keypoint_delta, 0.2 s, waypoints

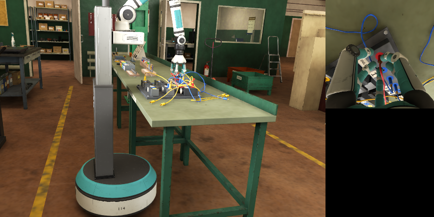R 126 298 2029, 0 100 0, 34 0 -94, 41, tips 0 -37 146, 16 -6 146, 14 20 147, -14 19 147, -16 -5 146. Base. Camera 1259, 1 26 96, 100 -4 0

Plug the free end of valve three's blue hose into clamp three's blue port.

R500494501498500503501500495t500500500i500500500m500500500r500501500l500500500 B500500500
